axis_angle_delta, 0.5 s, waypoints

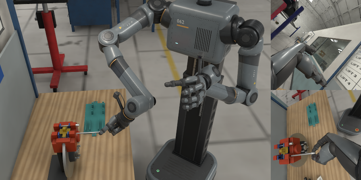R 603 -165 257, 75 -45 -49, -64 -29 -71, 0, tips 17 34 123, 24 56 125, 6 45 63, -14 43 56. L 559 137 586, 81 -58 4, -55 -79 -27, 96, tips 17 13 122, 29 -106 123, 6 -107 125, -18 -107 121. Camera 1218 428 1121, -66 -45 -60, -56 83 0

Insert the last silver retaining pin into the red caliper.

right position: 0.8 -0.9 -0.1; rotation: 0.42 0.54 -0.73 0.2; thumb: 0.3 1.2 -0.4; index: -0.1 -1.1 -0.5; middle: 0.0 0.0 0.0; ring: 0.0 0.0 0.0
left position: 0.0 0.0 0.0
